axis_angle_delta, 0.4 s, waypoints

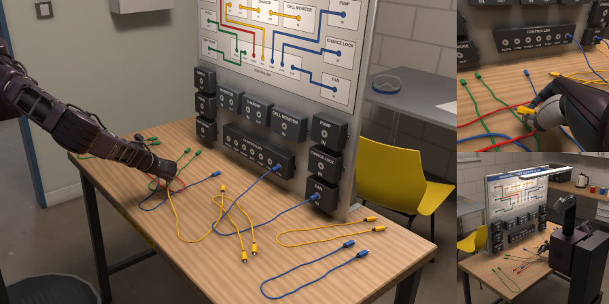R 469 -291 855, 31 57 -76, 82 -57 -9, 2, tips 14 29 104, 13 49 105, 6 38 53, -8 36 47, -18 34 43. Base. Camera -129 -1417 1568, 54 71 -45, 80 -60 0

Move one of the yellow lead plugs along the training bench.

position: -9.2 2.9 -2.4; rotation: -0.14 -0.27 0.95 14.1; gripper: 0.0; thumb: 0.3 2.3 -1.0; index: 0.4 -2.2 -1.1; middle: 0.0 -0.1 0.1; ring: 0.0 0.0 0.0; little: 0.0 0.1 0.0
base: 0.0 0.0 0.0
